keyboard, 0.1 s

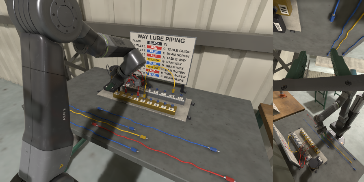R -140 385 672, -60 73 33, -28 19 -94, 44. Base. Camera 1356, 0 53 85, 100 0 0

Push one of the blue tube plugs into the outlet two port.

> a11 f13 s3 k1 e2 j3
